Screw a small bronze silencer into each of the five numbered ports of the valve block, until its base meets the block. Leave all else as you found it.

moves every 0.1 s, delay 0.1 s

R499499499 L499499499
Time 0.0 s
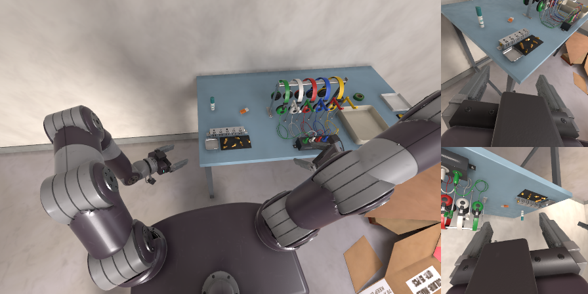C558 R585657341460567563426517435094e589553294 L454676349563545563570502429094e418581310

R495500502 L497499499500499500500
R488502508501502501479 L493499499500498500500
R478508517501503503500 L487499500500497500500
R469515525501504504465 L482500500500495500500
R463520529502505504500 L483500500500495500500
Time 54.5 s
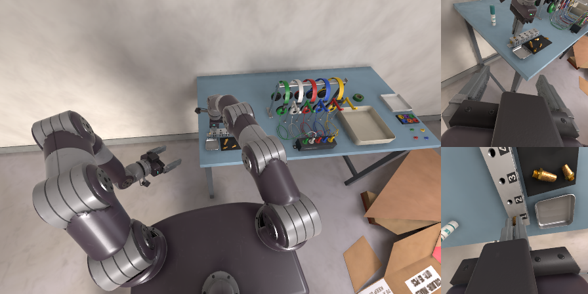C558 R491701405495599513478512403007e515607342 L446677349558545568576502435094e413582307

R501500499497559508500
R501500499498551507510
R501500499500511502508
R501500499502468496500
R501499499503446492500
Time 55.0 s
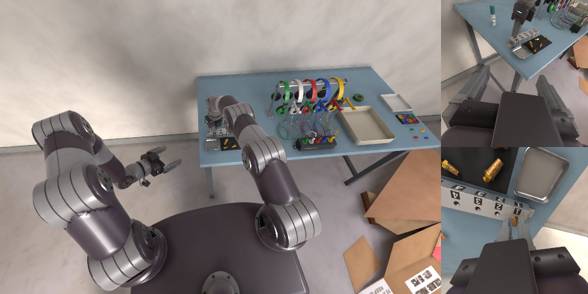C558 R491702405495599513425505434015e515607342 L446677349558545568576502435094e413582307

R501499499503442492500
R501499499503441492500
R501499499503442492500
R500498499503442492500
R501499499503442492500
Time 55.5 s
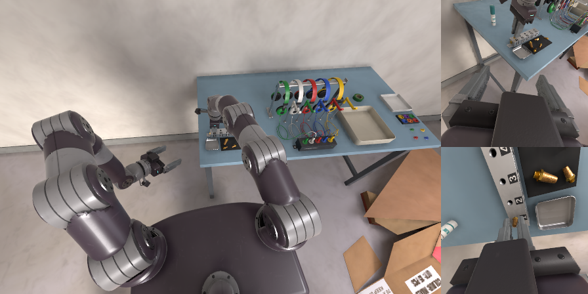C558 R491702405495599513512513402015e515607342 L446677349558545568576502435094e413582307

R501499499503441492500
R501499499503441492500
R501499499503442492500
R501499498503442492500
R501499498503442492500
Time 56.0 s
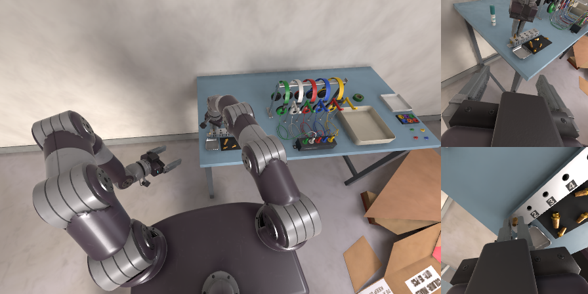C558 R491702405495599513593509463015e515607342 L446677349558545568576502435094e413582307

R501499499503442492500
R501499499503442492500
R501499499503442491500
R501499499503442491500
R500499499503441492500
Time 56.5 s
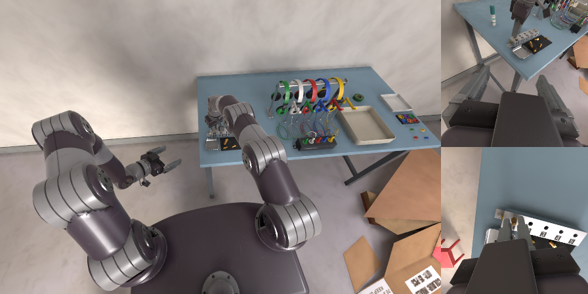C558 R491702405495599513570494571015e515607342 L446677349558545568576502435094e413582307

R500499499503442492500
R501499499503442492500
R501499499503442492500
R501499499503442492500
R501499499503442492500
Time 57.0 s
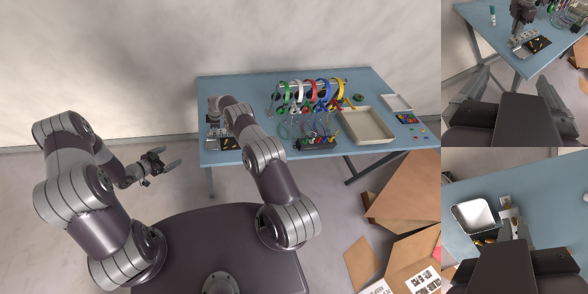C558 R491702405495599513481487597015e515607342 L446677349558545568576502435094e413582307

R501499499503442492500
R501498499504442492500
R500498499504441492500
R500499499503441492500
R501500499502445492500
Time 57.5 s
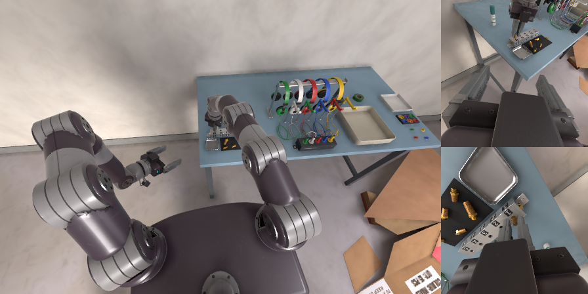C558 R491702405495599513405491530015e515607342 L446677349558545568576502435094e413582307

R501499499502465495500
hold
hold
hold
R501499499499524504485
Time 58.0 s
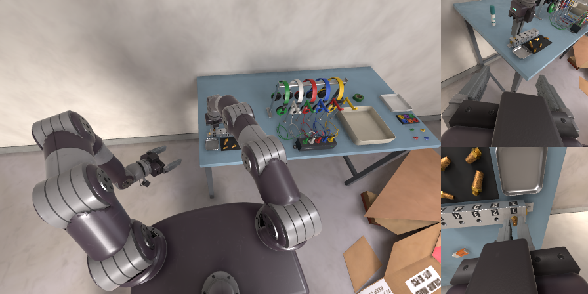C558 R491702405495599513403499478015e515607342 L446677349558545568576502435094e413582307

R501499499498547507500
R501499499497558508500
R502500499497558508500
R502500499497559509500
R502500499497559509500
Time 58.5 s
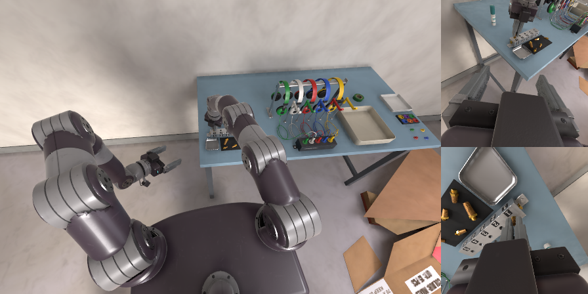C558 R491702405496599513414490550007e515607342 L446677349558545568576502435094e414582307

R502500499497559509500
R502500499497558508500
R502500499497558508500
R502500499498558508500
R502500499498559508500
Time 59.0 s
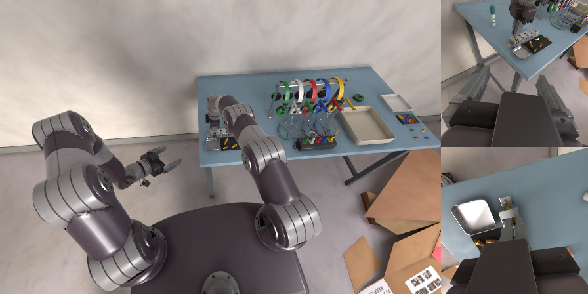C558 R491702405495599513514488598007e515607342 L446677349558545568576502435094e414582307

R502500499497559508500
R502500499497558508500
R502500498497558508500
R502500498497558508500
R502500498497559509500
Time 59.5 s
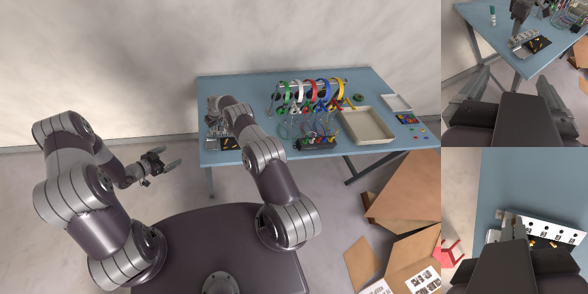C558 R491702405495599513589498545007e515607342 L446677349558545568576502435094e414582307

R502500498497558508500
R502500498497558508500
R502500498497558509500
R501500498497559509500
R501500498497559509500
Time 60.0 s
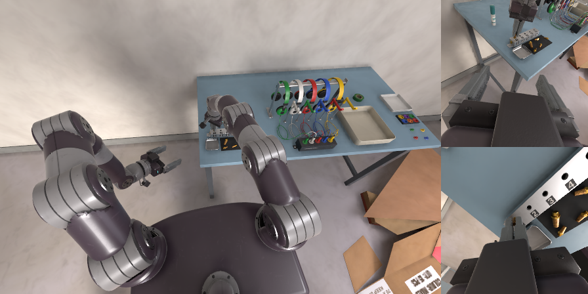C558 R491702405496599513582511444007e515607342 L446677349558545568576502435094e414582306

R501501499497559509500
R501501499498558509500
R501501499498558508500
R502501499497558508500
R502501499497559508500
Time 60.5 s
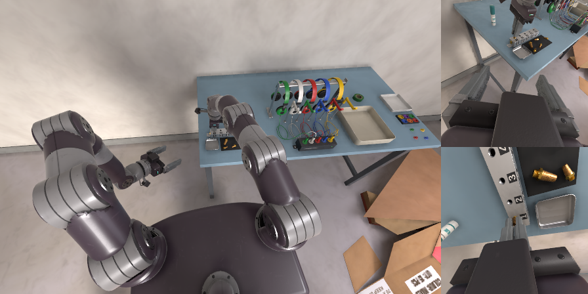C558 R491702405495599513489512401007e515607343 L446677349558545568576502435094e413582307

R502501499498558508500
R501500499498551507510
R501500499499511501508
R501500499502469495500
R501499499503446493500
